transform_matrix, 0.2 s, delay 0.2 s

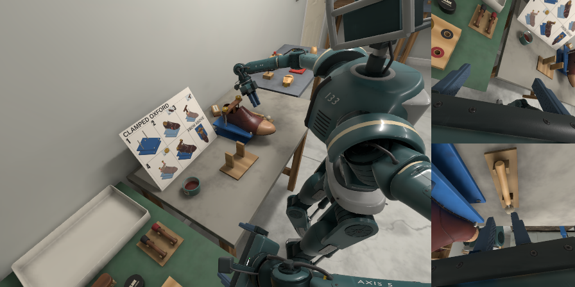R 360 -457 936, -49 36 -80, -36 -91 -20, 29. L 332 412 1077, 56 -48 -68, -29 -88 38, 110. Base. Camera 272 640 1634, 23 -71 -66, -97 -23 -9
right matrix: 0.796 -0.362 -0.485 0.360 -0.193 -0.911 0.364 -0.457 -0.574 -0.196 -0.795 0.936; gripper: 0.029
left matrix: 0.780 -0.289 0.555 0.332 0.015 -0.878 -0.478 0.412 0.626 0.381 -0.681 1.077; gripper: 0.110
base: 0.000 0.000 0.000

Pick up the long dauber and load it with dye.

right matrix: 0.796 -0.363 -0.484 0.360 -0.194 -0.911 0.364 -0.457 -0.573 -0.196 -0.796 0.891
